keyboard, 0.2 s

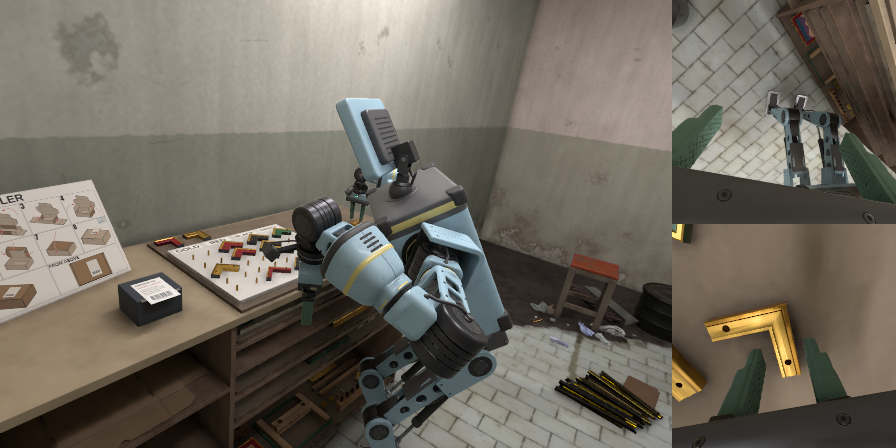R 159 580 1739, 0 100 0, -88 0 48, 37. L -11 443 747, -1 97 26, -1 -26 97, 110. Base. Camera 1486, 4 34 94, 99 -11 0

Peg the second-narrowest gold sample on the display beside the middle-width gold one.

R> f14
